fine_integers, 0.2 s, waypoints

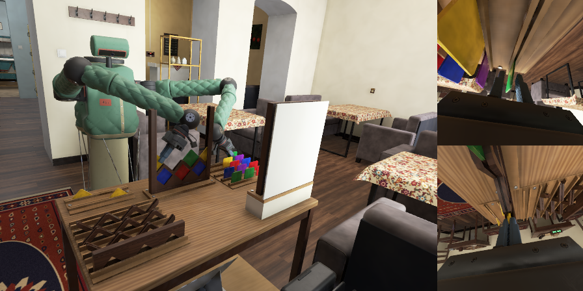R 901 59 151, 10 -63 -77, 99 15 0, 2. L 714 537 46, -9 65 -76, -99 -15 0, 24. Base. Camera 1873 -270 554, -81 50 -31, 50 86 8
90051,5936,15106,16611,19327,-5988,180,71439,53744,4571,-19585,16817,7230,2404,0,0,0

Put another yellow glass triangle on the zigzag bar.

90122,5686,13764,16610,19325,-5993,0,71438,53763,4565,-19591,16822,7223,2404,-13,7,3
